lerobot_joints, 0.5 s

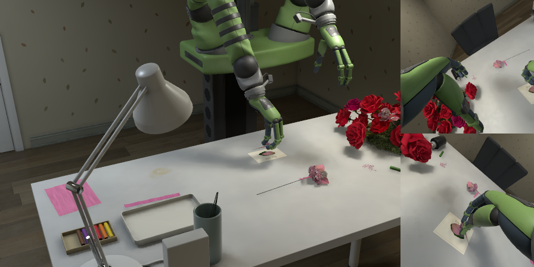R joints 7 45 -6 107 12 -6 -39, 659 -285 49, -6 -1 -100, 98 18 -6, 14, tips 15 26 146, 23 55 143, 6 55 144. L joints -50 49 -27 93 -41 24 64, 668 -73 239, 0 0 -100, -100 0 0, 118, tips 15 27 141, 23 -110 144, 6 -110 144. Torso joints 475. Camera 1891 -1035 776, -83 35 -43, 40 91 -4
{"right_j1.pos": 7.3, "right_j2.pos": 44.7, "right_j3.pos": -5.7, "right_j4.pos": 107.0, "right_j5.pos": 11.9, "right_j6.pos": -6.3, "right_j7.pos": -38.7, "right_grip.pos": 12, "right_thumb_x.pos": 15.4, "right_thumb_y.pos": 26.1, "right_thumb_z.pos": 146.4, "right_index_x.pos": 23.3, "right_index_y.pos": 55.0, "right_index_z.pos": 143.5, "right_middle_x.pos": 5.8, "right_middle_y.pos": 54.7, "right_middle_z.pos": 143.8, "left_j1.pos": -50.2, "left_j2.pos": 49.3, "left_j3.pos": -26.6, "left_j4.pos": 93.0, "left_j5.pos": -40.7, "left_j6.pos": 24.1, "left_j7.pos": 64.4, "left_grip.pos": 100, "left_thumb_x.pos": 15.1, "left_thumb_y.pos": 27.5, "left_thumb_z.pos": 140.9, "left_index_x.pos": 23.1, "left_index_y.pos": -110.2, "left_index_z.pos": 143.8, "left_middle_x.pos": 6.1, "left_middle_y.pos": -110.3, "left_middle_z.pos": 143.7, "t1.pos": 475.1}

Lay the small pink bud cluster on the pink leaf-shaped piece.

{"right_j1.pos": 3.3, "right_j2.pos": 48.1, "right_j3.pos": -9.1, "right_j4.pos": 107.6, "right_j5.pos": 16.2, "right_j6.pos": -10.9, "right_j7.pos": -35.6, "right_grip.pos": 10, "right_thumb_x.pos": 15.2, "right_thumb_y.pos": 27.1, "right_thumb_z.pos": 146.5, "right_index_x.pos": 23.0, "right_index_y.pos": 54.2, "right_index_z.pos": 143.8, "right_middle_x.pos": 5.9, "right_middle_y.pos": 54.5, "right_middle_z.pos": 143.6, "left_j1.pos": -50.2, "left_j2.pos": 49.3, "left_j3.pos": -26.6, "left_j4.pos": 93.0, "left_j5.pos": -40.7, "left_j6.pos": 24.0, "left_j7.pos": 64.4, "left_grip.pos": 100, "left_thumb_x.pos": 15.1, "left_thumb_y.pos": 27.5, "left_thumb_z.pos": 140.9, "left_index_x.pos": 23.1, "left_index_y.pos": -110.2, "left_index_z.pos": 143.8, "left_middle_x.pos": 6.1, "left_middle_y.pos": -110.3, "left_middle_z.pos": 143.7, "t1.pos": 475.1}
